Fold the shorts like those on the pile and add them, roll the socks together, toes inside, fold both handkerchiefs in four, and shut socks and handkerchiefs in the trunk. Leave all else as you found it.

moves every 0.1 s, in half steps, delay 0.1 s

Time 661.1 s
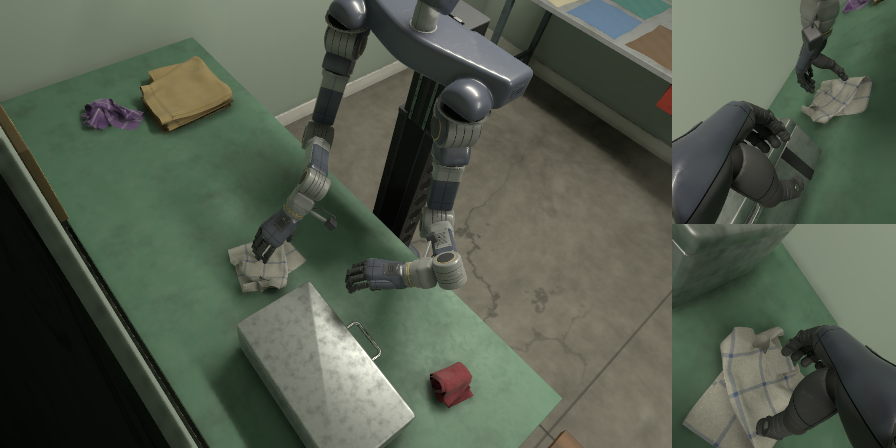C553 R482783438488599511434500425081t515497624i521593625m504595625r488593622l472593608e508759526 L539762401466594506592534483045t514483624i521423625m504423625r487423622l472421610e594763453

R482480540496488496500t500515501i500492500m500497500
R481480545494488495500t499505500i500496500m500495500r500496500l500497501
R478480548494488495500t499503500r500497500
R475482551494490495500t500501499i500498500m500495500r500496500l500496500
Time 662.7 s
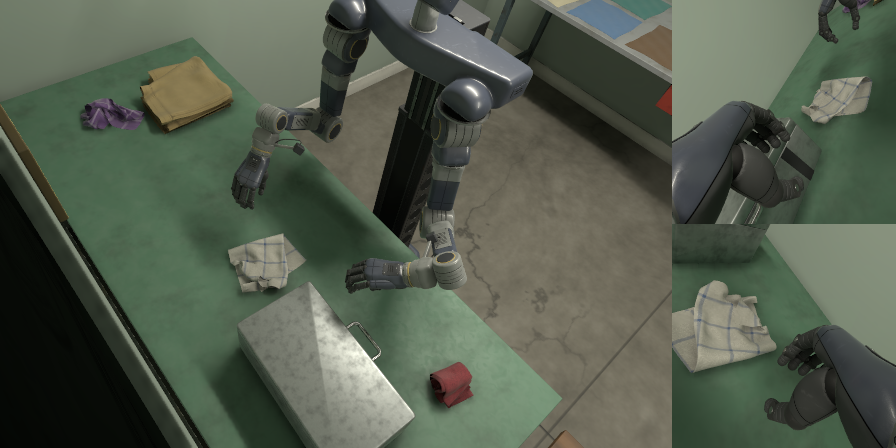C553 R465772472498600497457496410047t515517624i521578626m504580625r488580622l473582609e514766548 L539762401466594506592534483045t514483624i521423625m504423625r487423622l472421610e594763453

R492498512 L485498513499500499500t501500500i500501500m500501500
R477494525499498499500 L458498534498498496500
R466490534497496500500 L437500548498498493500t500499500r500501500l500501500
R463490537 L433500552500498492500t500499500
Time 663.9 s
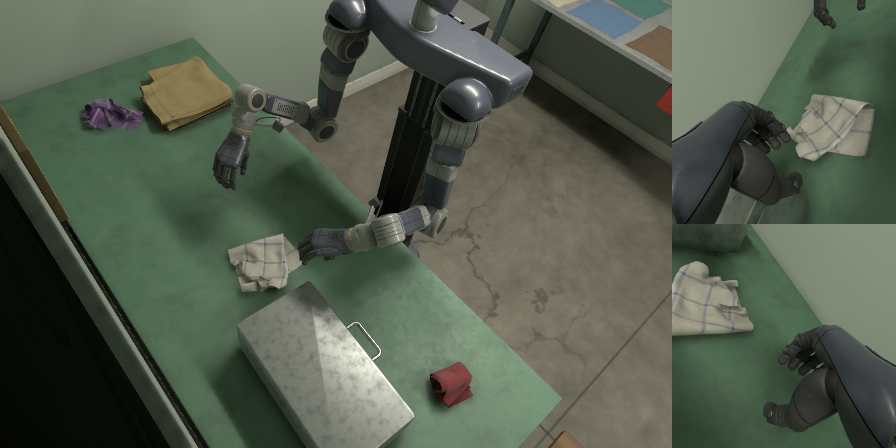C553 R450768487498600494462493408050t515515624i521579626m504580625r488580622l473582609e510765548 L509764423479598503597521486039t515479624i521425626m504425625r487424622l472422610e588765458

R491496513497496500500 L455508529498496493500i500501499m500501500r500501500
R493498510 L459508527498498493500
R497498506500498500500 L460512523498498493500
R500498503 L461516521500498494500
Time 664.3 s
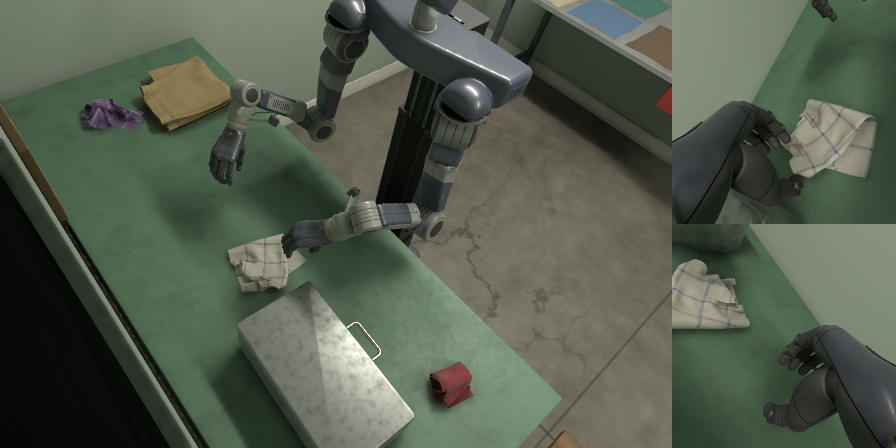C553 R447768490498600492465492407050t515515624i521579626m504580625r488580622l473582609e509765548 L499766429485599502598515488040t515481624i521426625m504426625r487425622l472422610e585764454

L460524520500498494500
L460534520498498493500
L461542519498498493500
L464548516498498493500
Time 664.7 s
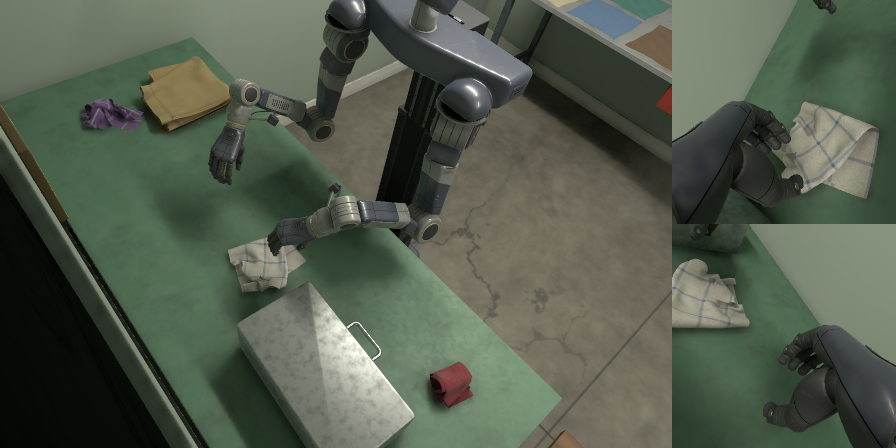C553 R447767490498600492465492407050t515515624i521579626m504580625r488580622l473582609e508765548 L490772434491600501599509490040t515481624i521426625m504426625r487425622l472423610e582763451

L468552514500498494500
L472552513500498494500e490496491
L479548508498498493500
L487542505498498493500
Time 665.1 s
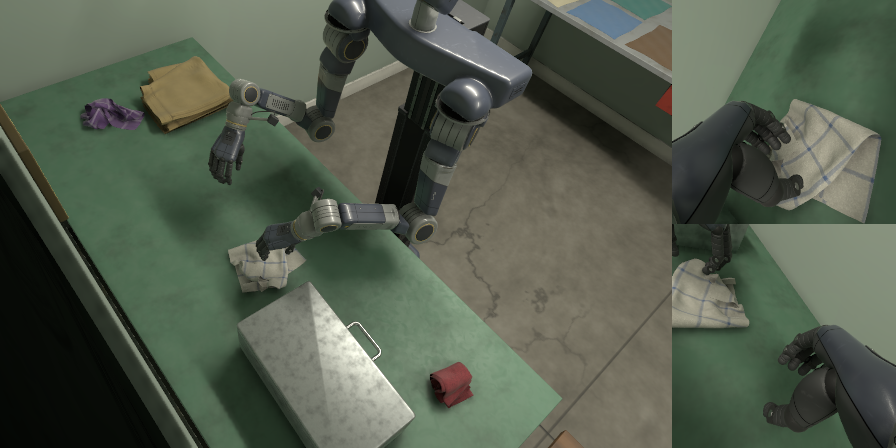C553 R447767490498600492465492407050t515515624i521579626m504580625r488580622l473582609e508765548 L482784437497600501600503491040t515481624i521426625m504426625r487425622l472423610e579762450

L493538505
L500534503
L503530503500500500500
L503528500
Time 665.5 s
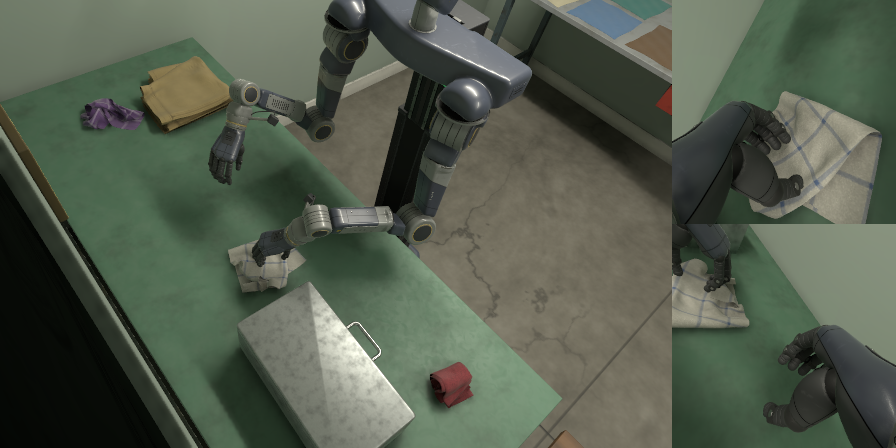C553 R447767490498600492465492407050t515515624i521579626m504580625r488580622l473582609e508765548 L480793437500600500600500492040t515481624i521426625m504426625r487425622l472423610e578762451

L503526500499500499500
L501524501
L501518501
hold
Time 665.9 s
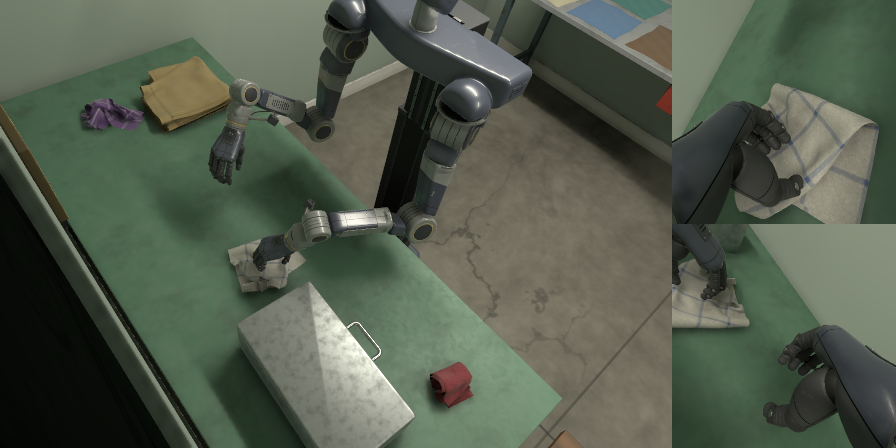C553 R447767490498600492465492407050t515515624i521579626m504580625r488580622l473582609e508765548 L480799437501600500600499492040t515481624i521426625m504426625r487425622l472423610e579762452

hold
L501498501
hold
hold
hold
R503498500
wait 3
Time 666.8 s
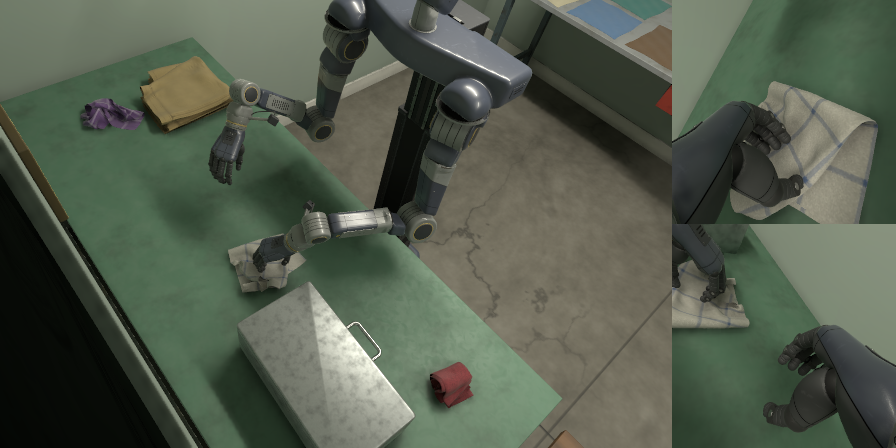C553 R447767490498600492465492407050t515515624i521579626m504580625r488580622l473582609e508765548 L480800437501600500600499492040t515481624i521426625m504426625r487425622l472423610e579763452

hold
L501502501
hold
L501502501
L503502500
L503504500
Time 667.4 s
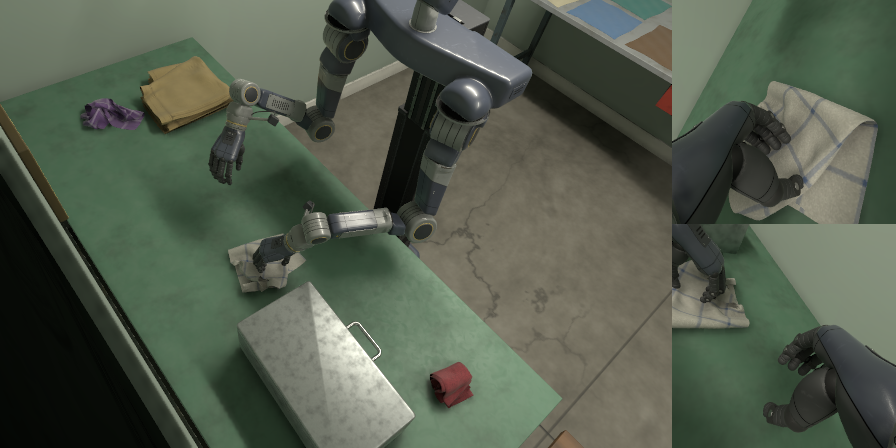C553 R447767490498600492465492407050t515515624i521579626m504580625r488580622l473582609e508765548 L480800437501600500600499492040t515481624i521426625m504426625r487425622l472423610e579763452

hold
hold
hold
L500500503500496500500
L499500504500492500500
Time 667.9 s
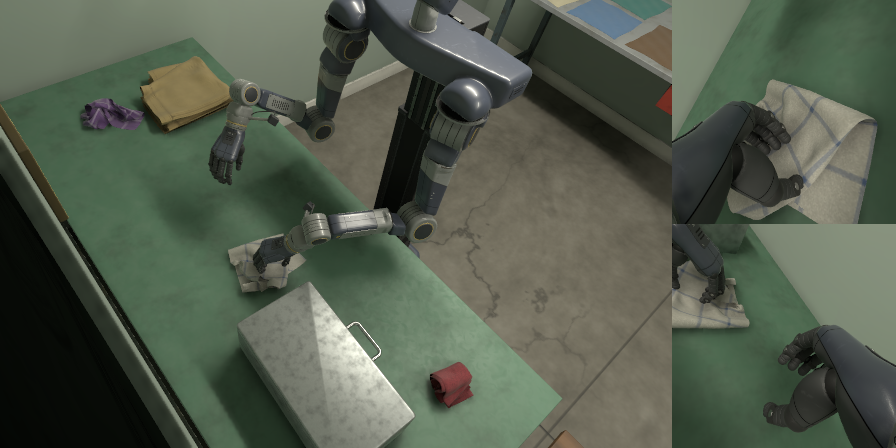C553 R447767490498600492465492407050t515515624i521579626m504580625r488580622l473582609e508765548 L481801437501600500600499492040t515481624i521426625m504426625r487425622l472423610e579763453

L500500506501488501500
L502500507500486500500
L503498508500486500500
L505498513500486500500
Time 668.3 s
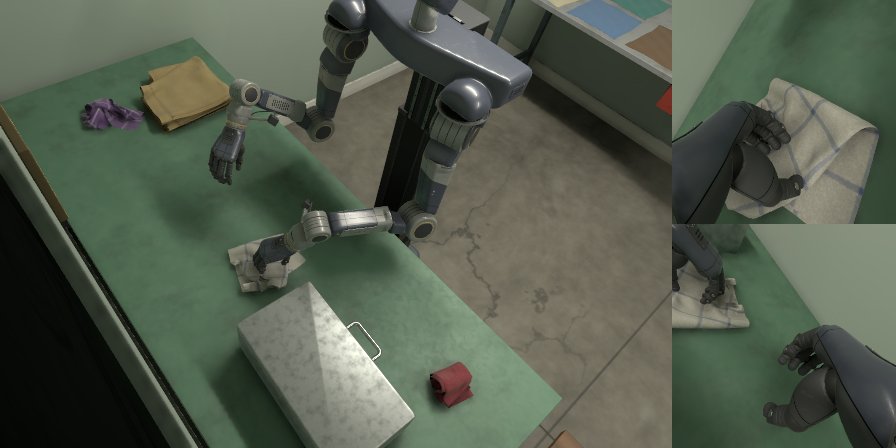C553 R447767490498600492465492407050t515515624i521579626m504580625r488580622l473582609e508765548 L480801438501600500600499500040t515481624i521426625m504426625r487425622l472423610e580763454

L505500513500484500500
L506498514500484500500
L509500514500486500500
L511500515500488500500
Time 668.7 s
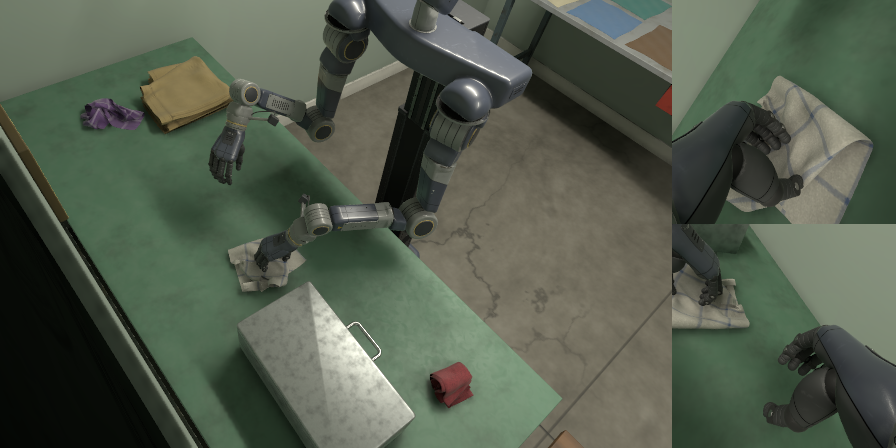C553 R447767490498600492465492407050t515515624i521579626m504580625r488580622l473582609e508765548 L481801441501600500599499512040t515481624i521426625m504426625r487425622l472423610e581764457

L506500511500492500500
hold
hold
Lm501500500
